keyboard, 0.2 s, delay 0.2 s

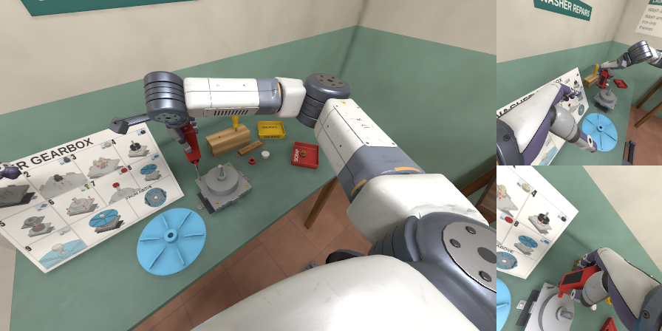R -184 367 416, 13 99 6, -45 0 90, 36, tips 14 21 124, 21 71 126, 4 72 126, -13 72 122, -28 68 109. L -448 270 169, 74 68 3, -3 7 -100, 96, tips 15 12 123, 21 -104 125, 4 -106 125, -13 -107 122, -28 -104 102. Base. Head -28 48. Camera 598, 0 74 67, 100 0 0

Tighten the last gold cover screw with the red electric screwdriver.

R> x15
